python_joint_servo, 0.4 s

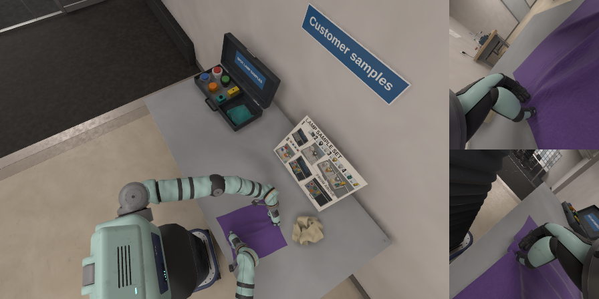R joints 43 30 -57 98 92 -73 -21, 362 3 11, -1 1 -100, -17 99 1, 10, tips 14 34 101, 18 53 103, 4 59 104. L joints 86 14 -134 32 -2 52 73, 588 41 12, 1 -1 -100, -16 99 -1, 19, tips 13 -23 104, 18 -54 105, 3 -55 105. Torso joints 295. Base. Camera 322 -53 1207, 11 42 -90, 95 -30 -2
right.servo_j([0.754, 0.526, -1.001, 1.708, 1.613, -1.266, -0.359])
right.gripper.move(0.010)
right.move_thumb(0.014, 0.034, 0.101)
right.move_index(0.018, 0.053, 0.103)
right.move_middle(0.004, 0.059, 0.104)
left.servo_j([1.500, 0.242, -2.333, 0.551, -0.033, 0.904, 1.279])
left.gripper.move(0.019)
left.move_thumb(0.013, -0.023, 0.104)
left.move_index(0.018, -0.054, 0.105)
left.move_middle(0.003, -0.055, 0.105)
torso.move(0.295)
base.move(0.000, 0.000, 0.000)

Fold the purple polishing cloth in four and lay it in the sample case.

right.servo_j([0.751, 0.522, -1.002, 1.698, 1.610, -1.263, -0.366])
right.gripper.move(0.016)
right.move_thumb(0.013, 0.027, 0.103)
right.move_index(0.018, 0.056, 0.104)
right.move_middle(0.004, 0.058, 0.105)
left.servo_j([1.491, 0.239, -2.331, 0.541, -0.034, 0.907, 1.274])
left.gripper.move(0.004)
left.move_thumb(0.014, -0.032, 0.102)
left.move_index(0.017, -0.049, 0.103)
left.move_middle(0.004, -0.051, 0.103)
